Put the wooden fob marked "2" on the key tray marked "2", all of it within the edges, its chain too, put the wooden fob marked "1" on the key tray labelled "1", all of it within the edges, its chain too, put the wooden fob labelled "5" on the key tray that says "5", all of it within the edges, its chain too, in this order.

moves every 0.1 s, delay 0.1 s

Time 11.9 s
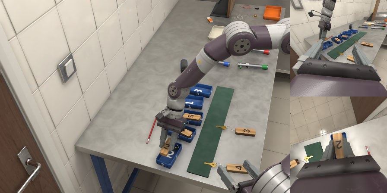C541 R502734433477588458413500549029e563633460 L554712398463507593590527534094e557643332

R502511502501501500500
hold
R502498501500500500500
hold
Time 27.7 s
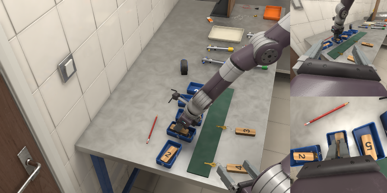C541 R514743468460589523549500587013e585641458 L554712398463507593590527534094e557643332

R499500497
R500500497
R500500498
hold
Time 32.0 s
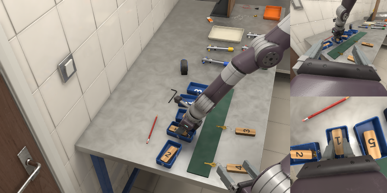C541 R516745466460589523549500587029e587641457 L554712398463507593590527534094e557643332

R500464501
R499454502
R498449502500501500500
R497449503e509466501
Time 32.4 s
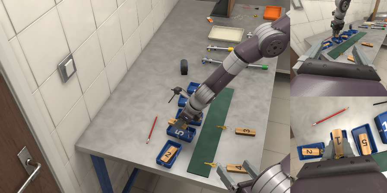C541 R515729467459588523549500587029e588626458 L554712398463507593590527534094e557643332

R497458503501500500500
R498470502
R500484501
hold
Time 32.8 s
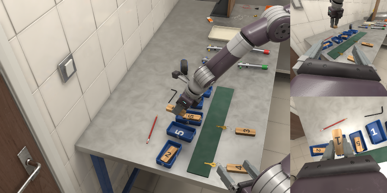C541 R514713467459588524549500587029e591618458 L554712398463507593590527534094e557643332

hold
hold
hold
hold
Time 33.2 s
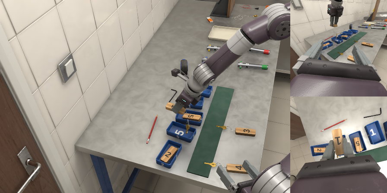C541 R514712467459588524549500587029e591618458 L554712398463507593590527534094e557643332

hold
hold
hold
hold
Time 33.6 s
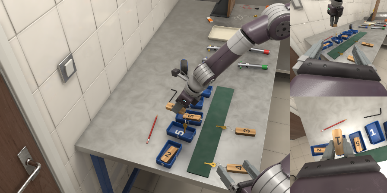C541 R514712467459588524549500587029e591618458 L554712398463507593590527534094e557643332

hold
hold
hold
R502499510500499501500
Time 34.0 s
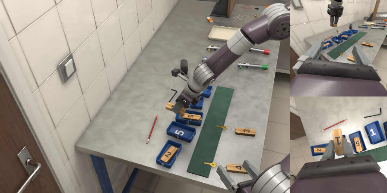C541 R514712467459588524549500587029e591618458 L554712398463507593590527534094e557643332

R503499521500497501500
R505499533501495502500
R506498543501495502500
R507498546501494502500
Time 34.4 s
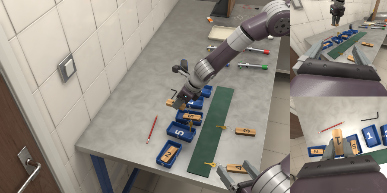C541 R515712477456587522545500589029e593615465 L554712398463507593590527534094e557643332

R507498547501494502500
R507499547501494502500
R507499546501494502500
R507499546501494501500
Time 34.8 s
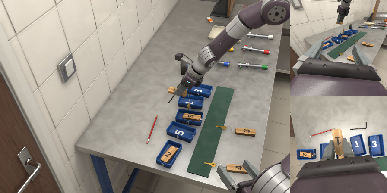C541 R518712497452586519536500593029e591611477 L554712398463507593590527534094e557643332

R506499545501494501500
R505500537500495501500
R504500527500497500500
R503507513
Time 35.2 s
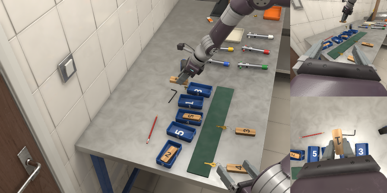C541 R520713513449585515529501596029e586606488 L554712398463507593590527534094e557643332

R501516502
R501525497500500500500
R504529495500500499500
R519524492499500497500
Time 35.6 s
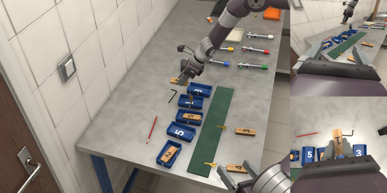C541 R521721515450585514528500596029e585615491 L554712398463507593590527534094e557643332

R533516490499500497500
R531518491499500497500
R519524494499500496500
R509526497499500496500
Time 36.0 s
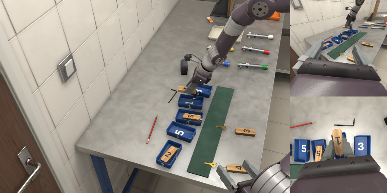C541 R532730511454588513528500596029e589620489 L554712398463507593590527534094e557643332

R504521499
R503511500500500499500
hold
R502498500
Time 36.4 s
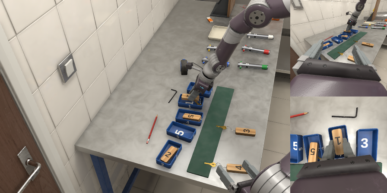C541 R533738511457589512528500596029e588624489 L553712398463507593590527534094e557643332

hold
hold
hold
R500500500
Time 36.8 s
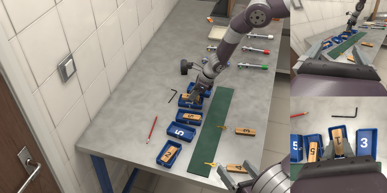C541 R533738511457589512528500596029e588624489 L554712398463507593590527534094e557643332

hold
hold
hold
R501500500
R500503500
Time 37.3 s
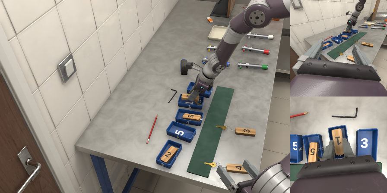C541 R533738511457589512528500596029e588625489 L554712398463507593590527534094e557643332

R500505500
R501505500
R501504501
R501505501
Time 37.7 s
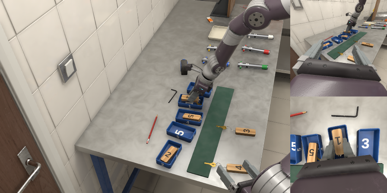C541 R533740511457589512528500596029e587627490 L554712398463507593590527534094e557643332

R501505500
R501504500
R501504500
R501505500
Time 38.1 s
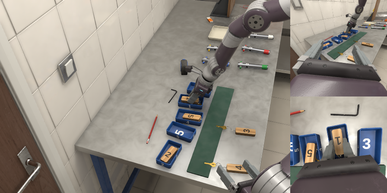C541 R533743511457589512528500596029e587630490 L554712398463507593590527534094e557643332

R501505500
R501504500500500500510
R501502500500500500506
hold
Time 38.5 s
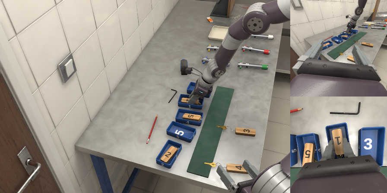C541 R533745511457589512528500596038e587631490 L554712398463507593590527534094e557643332

hold
hold
hold
R501491500
R501482499
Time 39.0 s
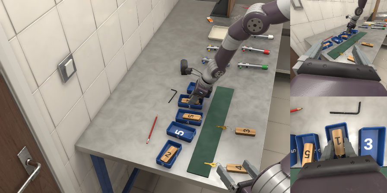C541 R533745511457589512528500596035e587630490 L554712398463507593590527534094e557643332

R500474495500501500500
R498471489500502499500
R494478474499504498500
R490488461498507496500
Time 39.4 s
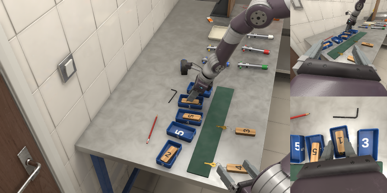C541 R532734508458590513530500595035e588621484 L554712398463507593590527534094e557643332

R489497457498507496500
R490502461499505497500
R493505471
R496505481499501500500
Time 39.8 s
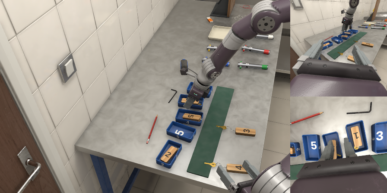C541 R527733491464592515538500592035e588625473 L554712398463507593590527534094e557643332

R498505491
R500506497
R501504500500500500500
hold
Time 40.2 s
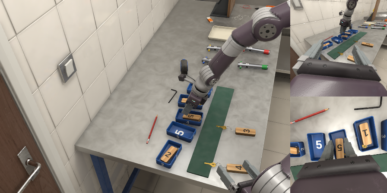C541 R525736487464592515539500592035e588627472 L554712398463507593590527534094e557643332

hold
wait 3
R502499501
hold
hold
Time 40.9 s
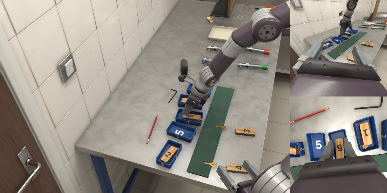C541 R526736487464592515539500592035e588627472 L554712398463507593590527534094e557643332

hold
R502505500
R502511500500499500500
R502513500
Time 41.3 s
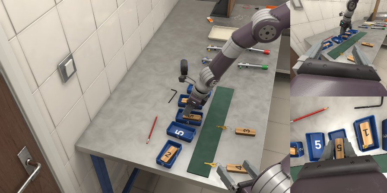C541 R526739487464592515538500592035e588630472 L554712398463507593590527534094e557643332

R501512500
R502512500
R501510500
hold
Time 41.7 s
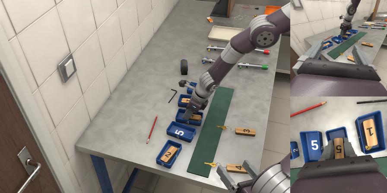C541 R526744487464592515538500592035e587634472 L554712398463507593590527534094e557643332

R501501501
R501499501
R501499501500500500483
hold
R501499500
